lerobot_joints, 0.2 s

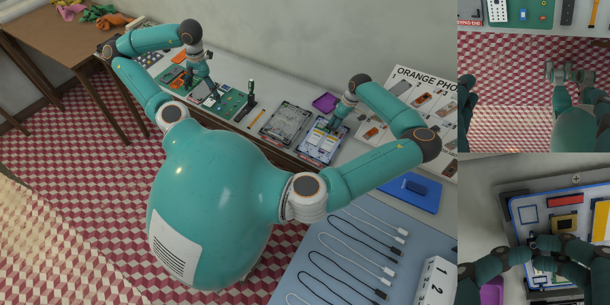R joints 117 63 -87 90 103 -76 -125, 572 -168 7, 1 11 -99, -100 8 0, 2, tips 0 -11 129, 12 10 132, -12 6 130. L joints 129 108 -57 139 -46 104 -22, 277 279 200, 0 0 -100, 0 -100 0, 126, tips 0 75 145, 12 -74 147, -12 -74 147. Torso joints 364. Base. Camera -213 -258 827, 42 38 -82, 59 -80 -6
{"right_j1.pos": 116.7, "right_j2.pos": 63.4, "right_j3.pos": -86.6, "right_j4.pos": 90.0, "right_j5.pos": 102.7, "right_j6.pos": -76.1, "right_j7.pos": -124.6, "right_grip.pos": 2, "right_thumb_x.pos": 0.0, "right_thumb_y.pos": -10.8, "right_thumb_z.pos": 129.4, "right_index_x.pos": 11.5, "right_index_y.pos": 10.1, "right_index_z.pos": 131.5, "right_middle_x.pos": -11.5, "right_middle_y.pos": 6.3, "right_middle_z.pos": 129.5, "left_j1.pos": 129.3, "left_j2.pos": 108.3, "left_j3.pos": -56.6, "left_j4.pos": 139.2, "left_j5.pos": -46.1, "left_j6.pos": 103.9, "left_j7.pos": -21.9, "left_grip.pos": 100, "left_thumb_x.pos": 0.0, "left_thumb_y.pos": 75.1, "left_thumb_z.pos": 145.4, "left_index_x.pos": 11.5, "left_index_y.pos": -74.1, "left_index_z.pos": 146.5, "left_middle_x.pos": -11.5, "left_middle_y.pos": -74.1, "left_middle_z.pos": 146.5, "t1.pos": 364.4, "forward.pos": 0.0, "left.pos": 0.0, "turn_left.pos": 0.0}

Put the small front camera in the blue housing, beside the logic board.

{"right_j1.pos": 116.7, "right_j2.pos": 63.4, "right_j3.pos": -86.6, "right_j4.pos": 90.0, "right_j5.pos": 102.7, "right_j6.pos": -76.1, "right_j7.pos": -124.6, "right_grip.pos": 1, "right_thumb_x.pos": 0.0, "right_thumb_y.pos": -11.8, "right_thumb_z.pos": 129.4, "right_index_x.pos": 11.5, "right_index_y.pos": 9.1, "right_index_z.pos": 131.5, "right_middle_x.pos": -11.5, "right_middle_y.pos": 6.0, "right_middle_z.pos": 129.4, "left_j1.pos": 129.3, "left_j2.pos": 108.3, "left_j3.pos": -56.6, "left_j4.pos": 139.2, "left_j5.pos": -46.1, "left_j6.pos": 103.9, "left_j7.pos": -21.9, "left_grip.pos": 100, "left_thumb_x.pos": 0.0, "left_thumb_y.pos": 75.1, "left_thumb_z.pos": 145.4, "left_index_x.pos": 11.5, "left_index_y.pos": -74.1, "left_index_z.pos": 146.5, "left_middle_x.pos": -11.5, "left_middle_y.pos": -74.1, "left_middle_z.pos": 146.5, "t1.pos": 364.4, "forward.pos": -0.2, "left.pos": 0.1, "turn_left.pos": 0.0}
